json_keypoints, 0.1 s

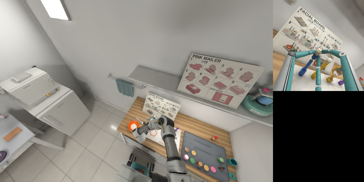R 584 0 150, 95 -29 -10, -28 -96 10, 18, tips 0 -19 199, 15 8 199, -10 5 198. Base. Camera 55 27 1165, 62 24 -75, 36 -93 0
{"arm": {"points": [469.2, 34.2, 161.6, 588.9, 18.0, 148.0, 578.2, -18.6, 151.8], "thumb": [0.0, -18.9, 199.4], "index": [15.1, 7.8, 198.6], "middle": [-9.7, 4.9, 198.3]}, "base": [0.0, 0.0, 0.000]}

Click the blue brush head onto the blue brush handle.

{"arm": {"points": [469.8, 33.1, 162.8, 587.2, 9.8, 148.4, 580.7, -12.4, 150.6], "thumb": [0.0, -6.2, 196.0], "index": [7.2, -2.0, 194.9], "middle": [-5.7, -2.6, 196.1]}, "base": [0.0, 0.1, 0.000]}
